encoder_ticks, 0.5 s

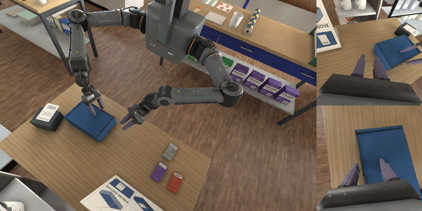R joints 95 40 -109 91 -45 11 -129, 584 -133 88, 19 47 -86, 98 0 21, 60. L joints 99 45 -106 112 -36 -25 -62, 606 95 187, 67 -38 -64, -49 -87 0, 26. Torso joints 356. Base. Camera 853 360 944, -51 -20 -84, -53 84 12
3125,2509,810,3085,1537,2179,583,60,3178,2556,840,3318,1643,1761,1338,26,356,0,0,2048

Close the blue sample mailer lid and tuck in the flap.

3144,2514,818,3091,1516,2195,592,60,3165,2533,843,3279,1674,1805,1284,0,356,0,0,2048
